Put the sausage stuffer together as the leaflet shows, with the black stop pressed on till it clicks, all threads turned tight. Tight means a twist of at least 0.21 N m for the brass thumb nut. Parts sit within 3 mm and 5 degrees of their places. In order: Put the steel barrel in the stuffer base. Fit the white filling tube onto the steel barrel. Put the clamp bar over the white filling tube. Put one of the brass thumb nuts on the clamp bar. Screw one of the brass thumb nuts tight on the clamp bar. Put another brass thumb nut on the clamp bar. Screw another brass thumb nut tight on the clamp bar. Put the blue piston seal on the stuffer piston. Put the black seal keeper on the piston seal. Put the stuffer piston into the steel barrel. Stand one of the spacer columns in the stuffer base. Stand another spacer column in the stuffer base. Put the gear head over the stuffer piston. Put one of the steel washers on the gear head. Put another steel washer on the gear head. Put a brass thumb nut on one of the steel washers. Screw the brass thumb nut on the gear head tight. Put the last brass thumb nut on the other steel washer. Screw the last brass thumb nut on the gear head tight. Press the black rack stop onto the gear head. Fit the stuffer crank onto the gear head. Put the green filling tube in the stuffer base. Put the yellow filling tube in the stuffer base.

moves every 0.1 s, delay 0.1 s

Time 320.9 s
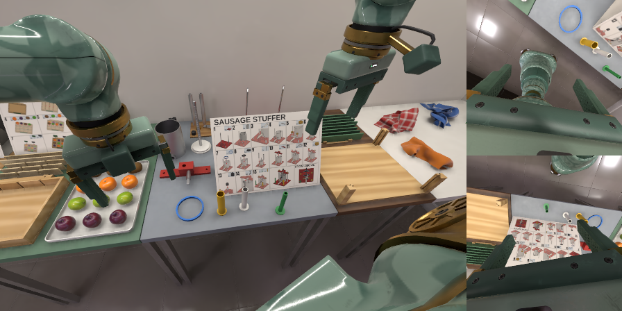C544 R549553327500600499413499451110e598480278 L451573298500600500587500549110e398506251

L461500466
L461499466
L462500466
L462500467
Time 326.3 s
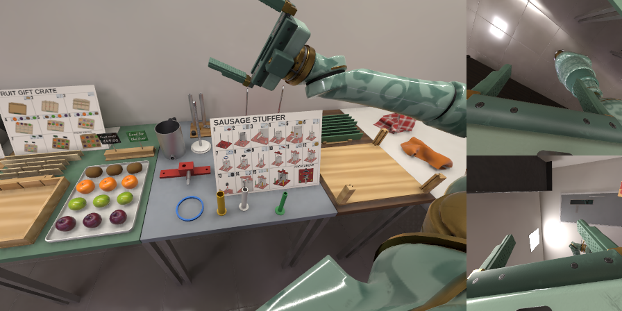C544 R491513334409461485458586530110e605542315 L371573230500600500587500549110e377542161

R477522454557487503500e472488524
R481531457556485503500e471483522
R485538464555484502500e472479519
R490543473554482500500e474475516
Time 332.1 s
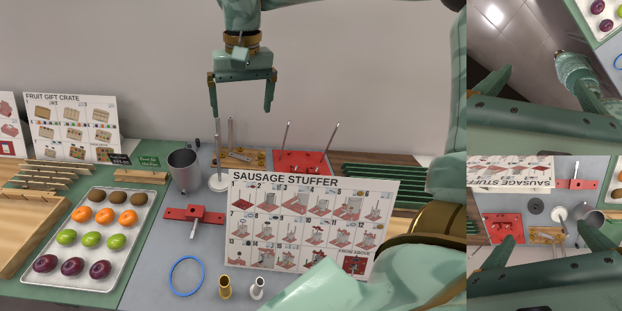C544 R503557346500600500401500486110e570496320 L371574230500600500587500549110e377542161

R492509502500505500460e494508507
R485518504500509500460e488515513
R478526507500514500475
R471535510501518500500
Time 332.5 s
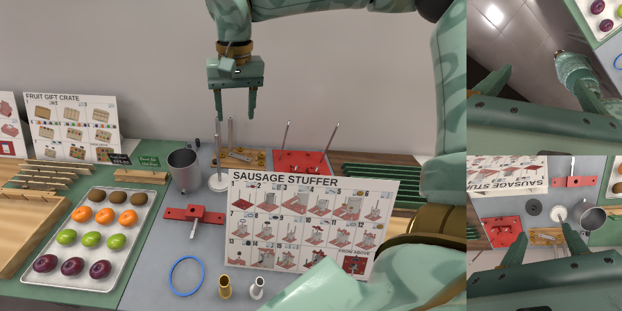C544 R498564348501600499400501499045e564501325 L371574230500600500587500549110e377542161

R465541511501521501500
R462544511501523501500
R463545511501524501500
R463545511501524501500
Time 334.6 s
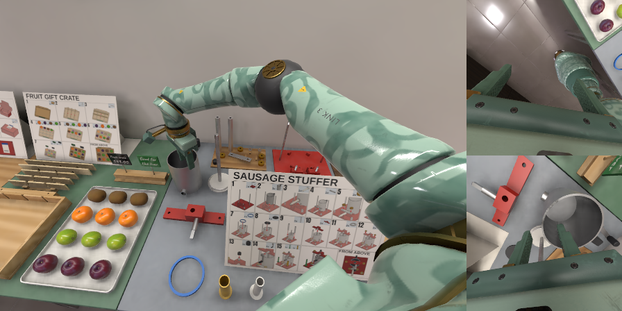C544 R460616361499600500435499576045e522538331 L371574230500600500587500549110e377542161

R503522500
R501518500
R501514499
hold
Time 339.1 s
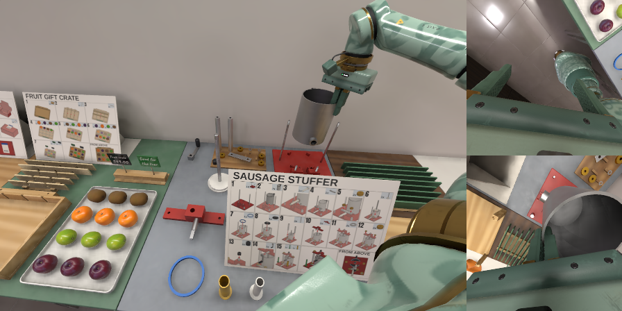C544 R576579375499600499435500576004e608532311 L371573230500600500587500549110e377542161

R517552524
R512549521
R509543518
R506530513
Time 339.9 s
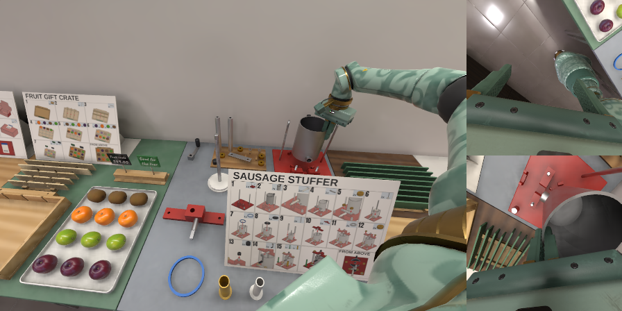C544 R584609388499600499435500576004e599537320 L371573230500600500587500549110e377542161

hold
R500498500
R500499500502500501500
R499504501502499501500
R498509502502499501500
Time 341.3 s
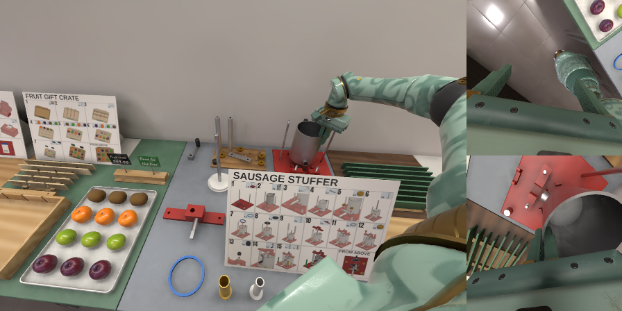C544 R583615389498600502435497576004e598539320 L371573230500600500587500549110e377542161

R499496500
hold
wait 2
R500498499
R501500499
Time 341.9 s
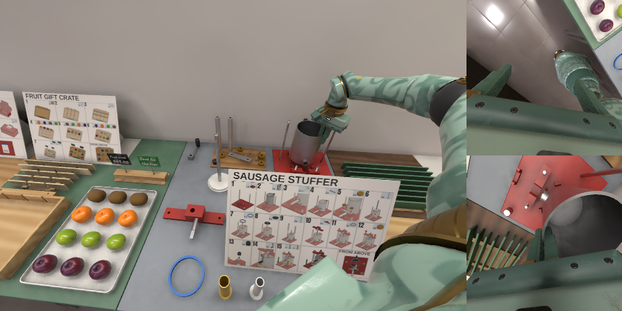C544 R583615389498600503435497576004e598539320 L371573230500600500587500549110e377542161

R501502499
R500503499
R499503499
R499503499
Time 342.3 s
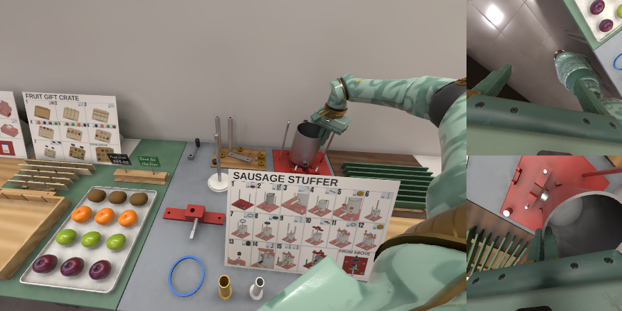C544 R583617389498600503435497576004e598540321 L371573230500600500587500549110e377542161

R500503500
R500503500
R500503500
R500503499
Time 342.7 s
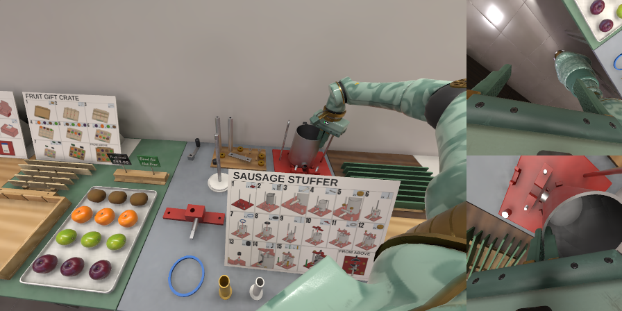C544 R583620389498600503435497576004e597541321 L371573230500600500587500549110e377542161

R500503499
R500503500
R500503500501499501500
R499503500
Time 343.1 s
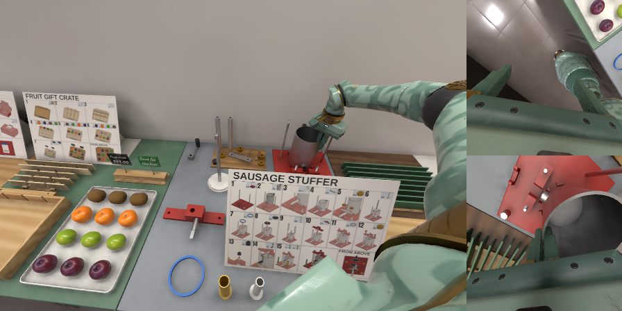C544 R583622389498600503434497575004e597542321 L371573230500600500587500549110e377542161

R499501500
hold
hold
R500498500
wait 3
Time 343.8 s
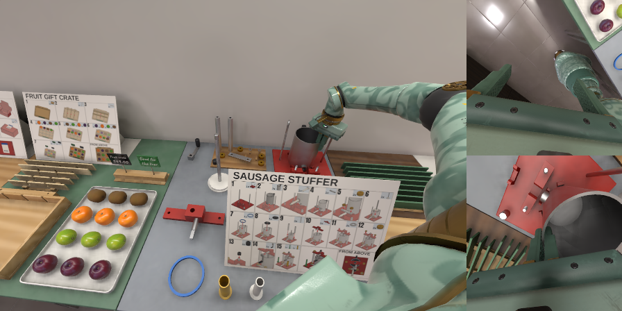C544 R583623389498600503434497575004e597542322 L371573230500600500587500549110e377542161

R500497499
hold
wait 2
R499497500501500501526
R499499500500500500500
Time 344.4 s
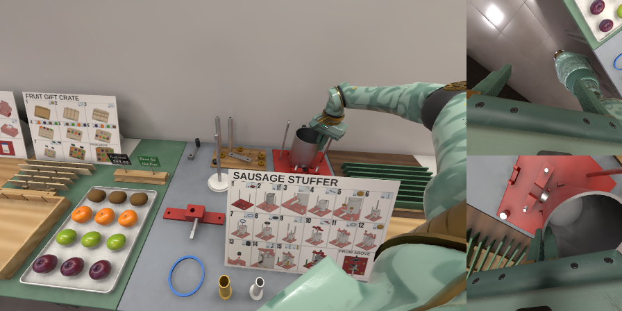C544 R583622389498600503434497575015e597542321 L371573230500600500587500549110e377542161

hold
hold
hold
R501496500
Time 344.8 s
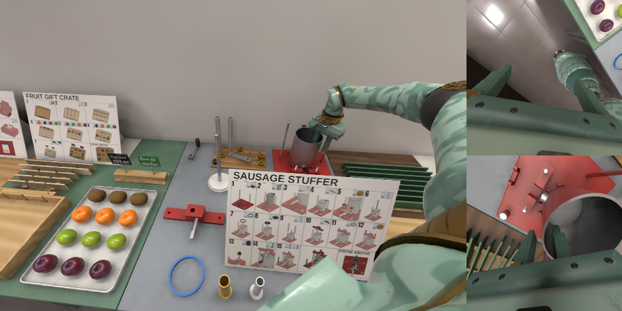C544 R583622389498600503434497575030e597542322 L371573230500600500587500549110e377542161

R500490499
R500479499
R500467499
R497460492
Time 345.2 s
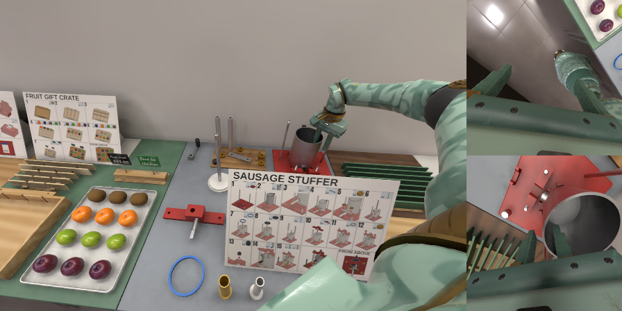C544 R583616389498600503434497575030e599539320 L371573230500600500587500549110e377542161

R492459479500501500515
R488460466
R485460457
R482460452
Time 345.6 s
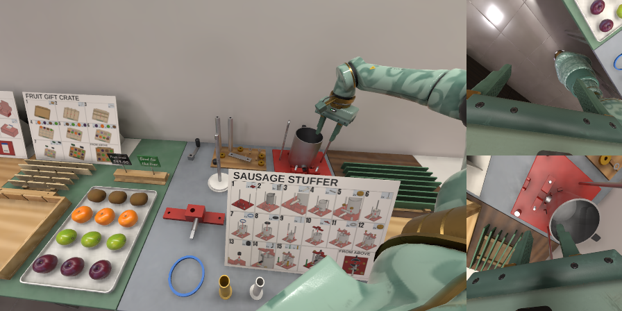C544 R579599379498600503434496575045e610537310 L371573230500600500587500549110e377542161

R481460451
R482462454499501500500
R484465458
R488474466
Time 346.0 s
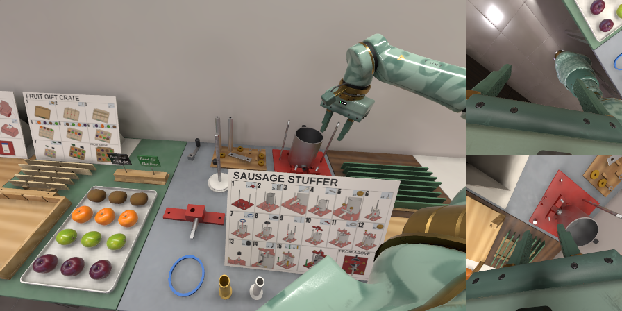C544 R572583360498600504434496575045e617540301 L371573230500600500587500549110e377542161

R492483477
R495491488
R498496495
hold
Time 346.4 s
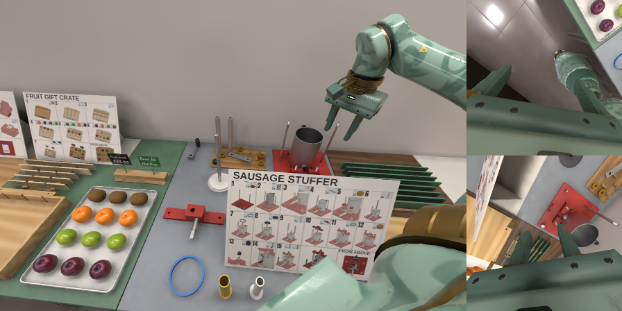C544 R569577351498600503434497575045e618541299 L371573230500600500587500549110e377542161

hold
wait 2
B500500499
B498504493
B495509483
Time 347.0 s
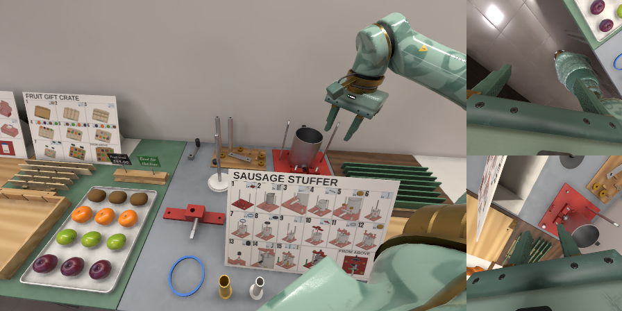C544 R569577351498600502434497575045e618540298 L371573230500600500587500549110e377542161

B493515470
B490521459
B488527448
B486532439
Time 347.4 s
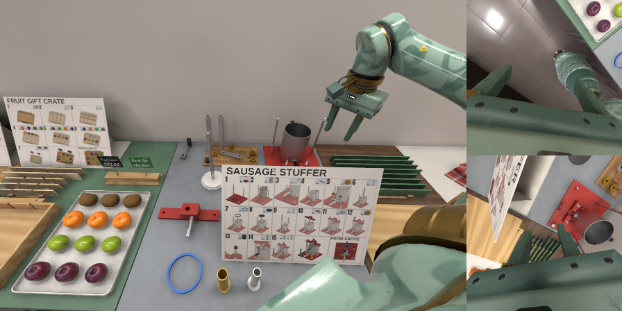C544 R569577351498600502434497575045e618540295 L371573230500600500587500549110e375542162

B484536431
B483539426
B482541422
B482542419
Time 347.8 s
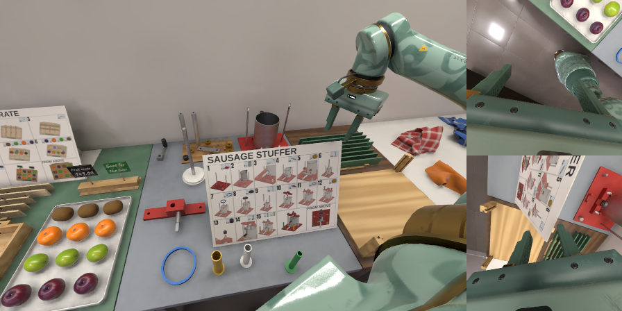C544 R569577351498600502434497575045e618541294 L371573230500600500587500549110e374542163

B482542419
B483542421
B483539426
B484535432
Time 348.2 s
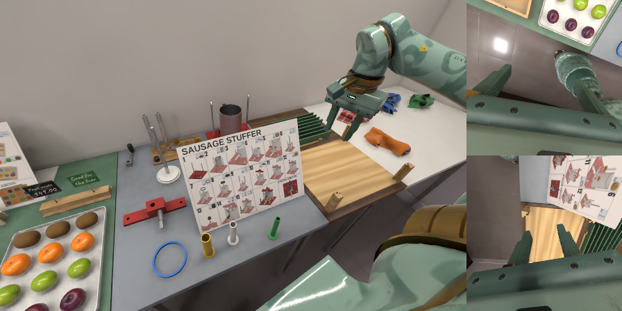C543 R569577351498600503434497575045e618541295 L371573230500600500587500549110e374542163

B486532440
B488527449
B490521459
R500500501 B493515470
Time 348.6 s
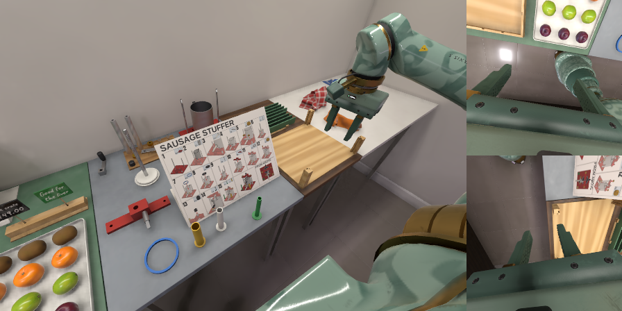C543 R569577351498600503434497575045e618541297 L371574230501600500587500549110e376542162

B496509483
hold
hold
hold
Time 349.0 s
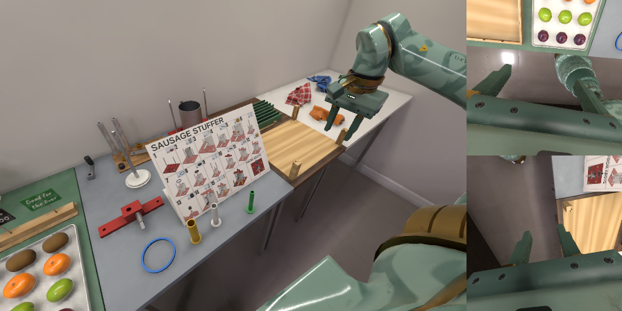C544 R569577351498600503434497575045e618540300 L371574230500600500587500549110e377542161

hold
hold
R497505499499501501500
R493512498498502502500
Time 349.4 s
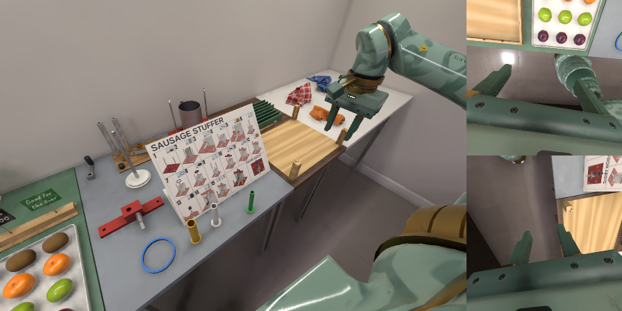C544 R569577351498600502434497575045e618540300 L371573230500600500587500549110e377542161

R486522495497505504500
R479531491495508507500
R472538484493511510500
R467542478492513513500
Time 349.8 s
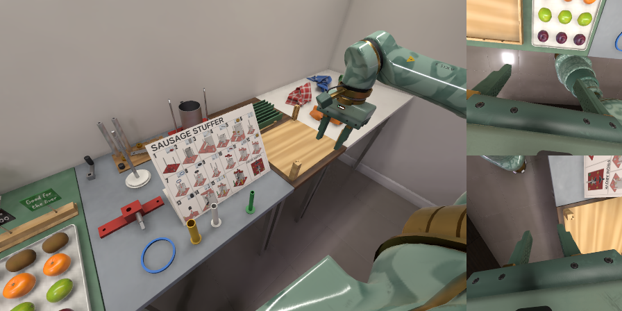C544 R561587348491600497442498581045e617541300 L371573230500600500587500549110e377542161

R464543473491516517500
R461541470491518520500
R459538469492519522500
R457536470492520523500
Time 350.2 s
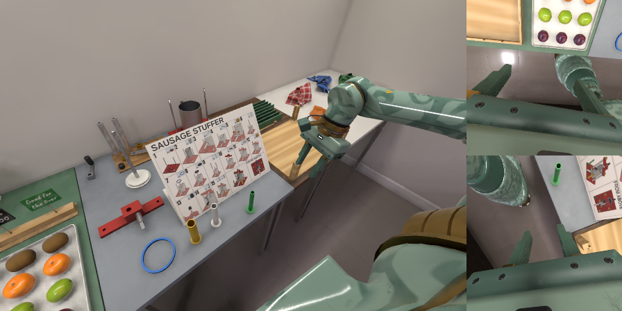C544 R546605338466593489463498593045e619544297 L371573230500600500587500549110e377542161

R454534472494522525500e504500495
R454531476496522526500e500498502
R459525481498520524500
R465520487499517521500
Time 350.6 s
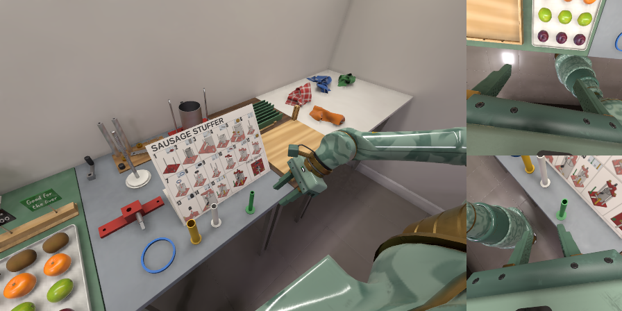C544 R527619327434575497493499600045e618544299 L371574230500600500587500549110e377542161

R468515490500514519500
R475514493501512514500
R482511495501509510500
R484507495501507509500e495519503
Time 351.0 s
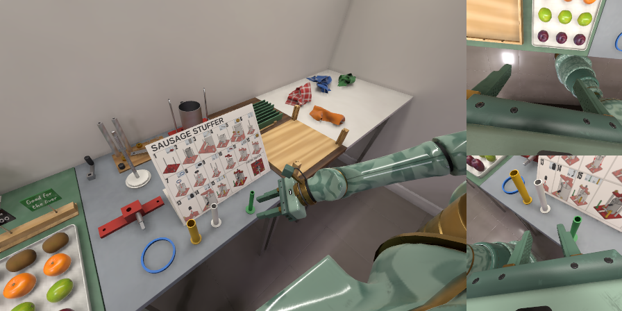C544 R515626324421560511514499599045e612547307 L371574230500600500587500549110e377542161

R485507496501506508500
R486508497501506508500
R485507498502506508500
R486507497502506507500
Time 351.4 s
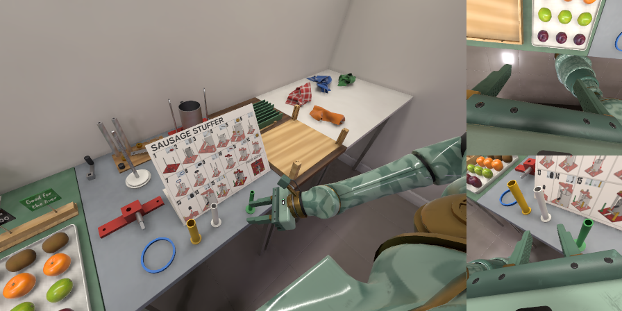C544 R509629323416550519522500598045e609555309 L371573230500600500587500549110e377542161

R481511496502508509500
R474515495503511511500
R475515495503510511500
R483510496502507507500
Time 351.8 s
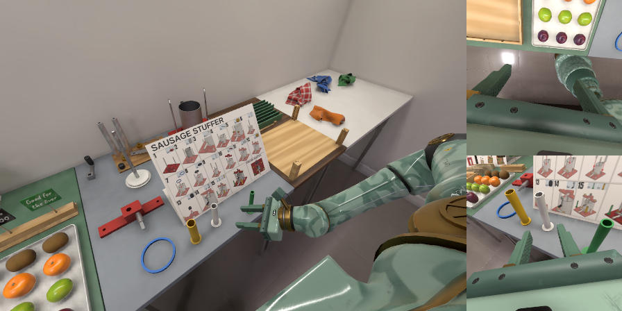C544 R500634322413537532534500594045e600567313 L371573230500600500587500549110e377542161

R492505497501504504500
hold
hold
R500500500
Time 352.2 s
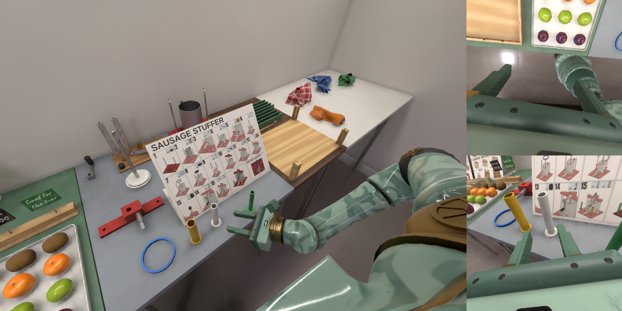C544 R497636321413532536539501592045e598571313 L371573230500600500587500549110e377542161

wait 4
R501500500
hold
hold
R495503503
R490506507500500499500
R483509511
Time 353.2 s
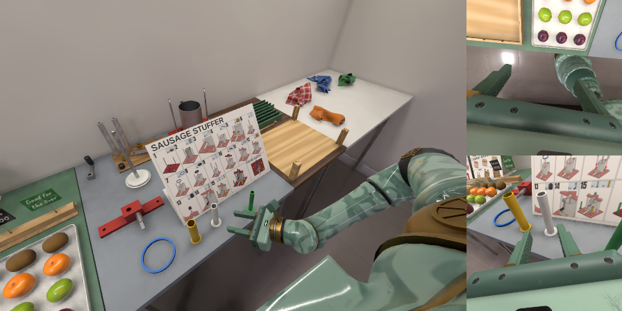C544 R496637322413532536539501592045e596572313 L371573230500600500587500549110e377542161

R480512513500500498500
R478512513e478511509
R480509511e479509508
R483507508
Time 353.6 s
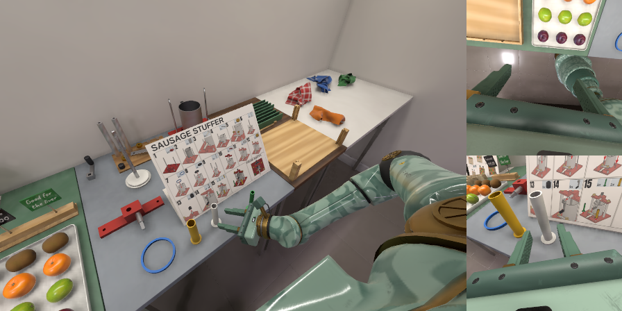C544 R488642328413534536538500592045e588577317 L371573230500600500587500549110e377542161

R487505505
R493503503
hold
hold
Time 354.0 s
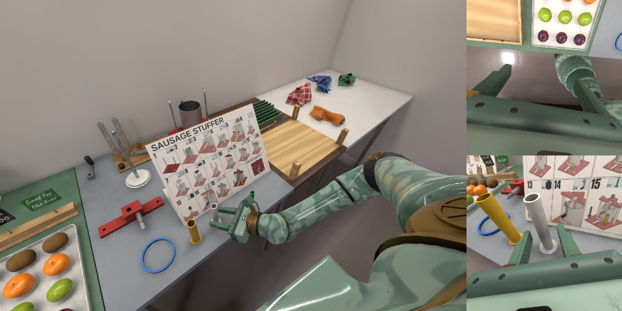C544 R483644330413534536538500592045e585579317 L371574230500600500587500549110e377542161

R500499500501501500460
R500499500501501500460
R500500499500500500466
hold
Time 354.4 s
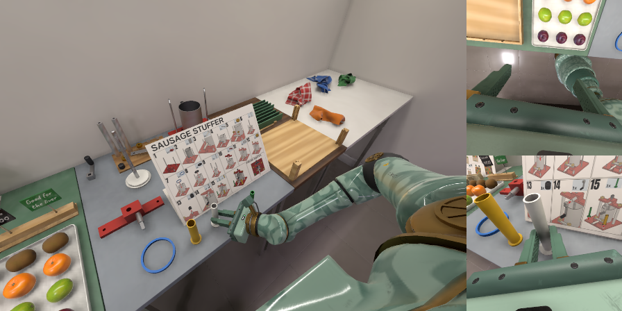C544 R483644330414534537539499592019e584579317 L371574230500600500587500549110e377542161

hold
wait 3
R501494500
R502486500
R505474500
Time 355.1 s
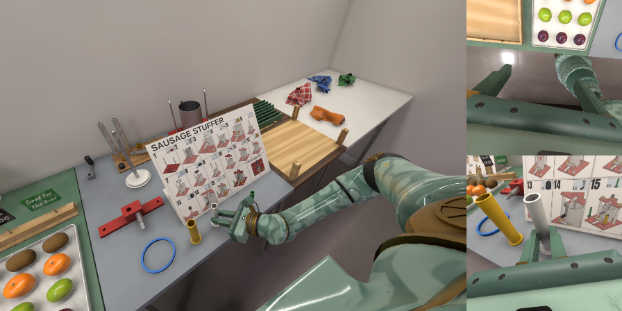C544 R483642329414534537539499592019e586577318 L371574230500600500587500549110e377542161

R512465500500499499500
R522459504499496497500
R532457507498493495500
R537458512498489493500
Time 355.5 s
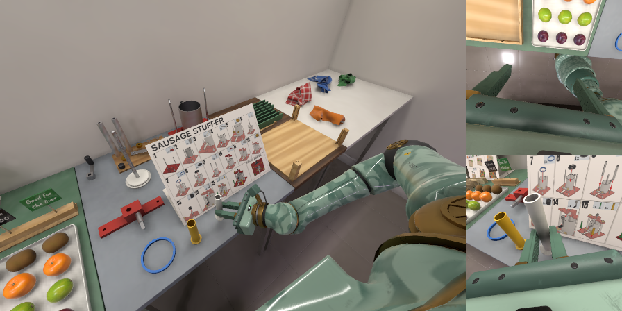C544 R490628330414538534536499593019e598563317 L371574230500600500587500549110e377542161

R537462514497487490500
R530472512498488491500
R521481508498491493500
R517486507499493494500
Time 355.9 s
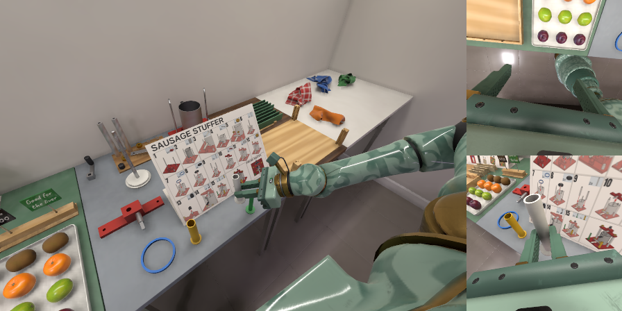C544 R504614335414548519521499598019e610547309 L371574230500600500587500549110e377542161

R516487507499493494500
R516488507499494494500
R523483508499491492500
R536475511500486488500
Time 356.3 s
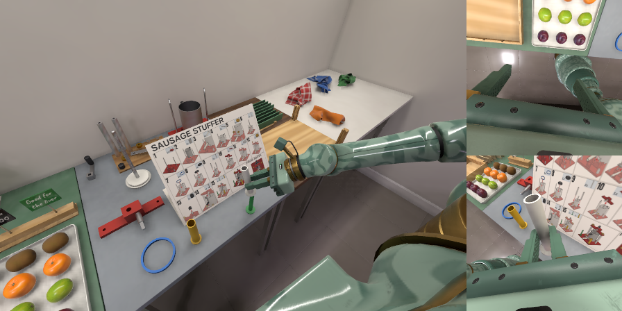C544 R510608337417555509511499599019e614543304 L371574230500600500587500549110e377542161

R546469512500481484500
R550467511500479482500
R550466510502479482500
R551466508503478482500
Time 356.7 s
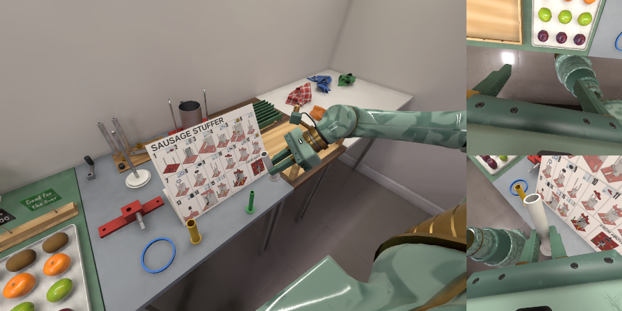C544 R529595341432572490483499599019e618542298 L371573230500600500587500549110e377542161

R553466506505476481500
R553466505507475481500
R552467504510473480500
R550467503512471479500
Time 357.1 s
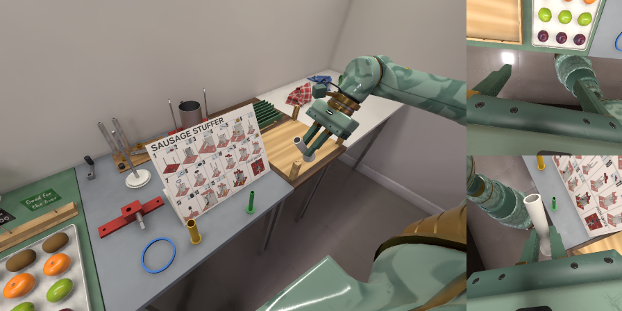C544 R551582343459589479451498587019e618540298 L371573230500600500587500549110e377542161

R543471503514470480500
R532478503515471483500
R520486503514475487500
R509492502511482491500
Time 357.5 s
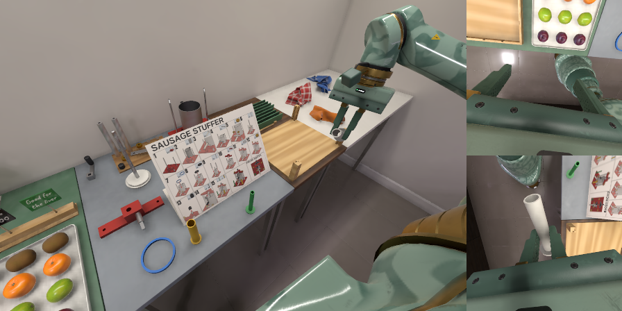C544 R568571344490599489420498560019e618539298 L371573230500600500587500549110e377542161

R503496502507489495500
R501499501
hold
hold
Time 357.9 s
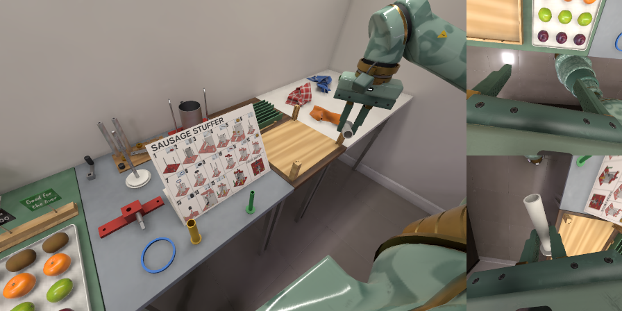C544 R570570345498600497412499548019e619538298 L371574230500600500587500549110e377542161

hold
B501499502
B505493511
B510486524
B516478537
